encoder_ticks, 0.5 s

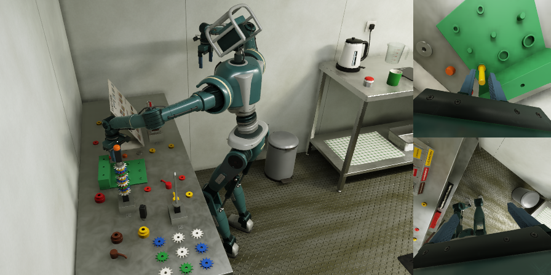R joints 129 59 -102 121 -62 98 -118, 345 -233 353, 0 0 -100, 0 -100 0, 110. L joints 85 67 -108 74 -85 68 4, 468 496 66, 0 0 -100, 5 100 0, 30. Torso joints 428. Base. Camera -648 1525 1157, 41 -72 -56, -87 -49 0
3512,2722,884,3426,1338,3164,703,110,3020,2806,815,2885,1077,2822,2091,30,428,0,0,2048

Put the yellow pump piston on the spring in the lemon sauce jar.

3512,2722,884,3426,1338,3165,703,110,3018,2805,815,2884,1077,2820,2091,2,428,0,0,2048
